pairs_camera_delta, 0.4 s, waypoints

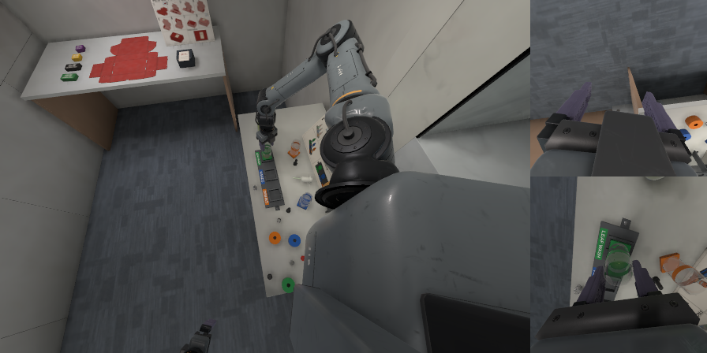R 9 -165 935, 1 41 91, 80 -56 24, 49. L -193 549 586, 0 41 91, 18 -90 40, 94. Base. Head -80 66. Camera 925, 0 -41 -91

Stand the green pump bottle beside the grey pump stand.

R: position x=+0 y=+3 z=+8 grip=+15 | L: position x=+0 y=+0 z=+0 | base forward=+0 left=+0 turn_left=+0.0 | head pan=+0.1 tilt=+0.0
